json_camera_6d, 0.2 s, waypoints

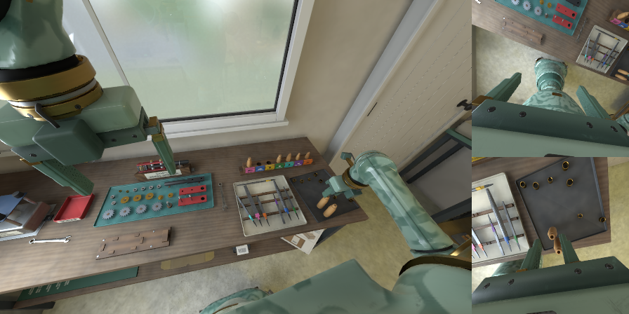R 362 138 597, -4 54 84, 98 -13 12, 36. L -162 28 239, 1 68 73, 95 -23 21, 110. Base. Camera 1349, 0 -69 -73
{"right": {"position": [0.362, 0.138, 0.597], "rotation": [-0.174, -0.834, 0.523, 0.984, -0.127, 0.124], "gripper": 0.036}, "left": {"position": [-0.162, 0.028, 0.239], "rotation": [-0.309, -0.696, 0.648, 0.951, -0.230, 0.207], "gripper": 0.110}, "base": [0.000, 0.000, 0.000]}

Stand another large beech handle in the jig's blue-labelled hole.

{"right": {"position": [0.362, 0.148, 0.608], "rotation": [-0.174, -0.834, 0.523, 0.984, -0.127, 0.125], "gripper": 0.036}, "left": {"position": [-0.162, 0.027, 0.240], "rotation": [-0.309, -0.693, 0.651, 0.951, -0.228, 0.208], "gripper": 0.110}, "base": [0.000, 0.000, -0.001]}
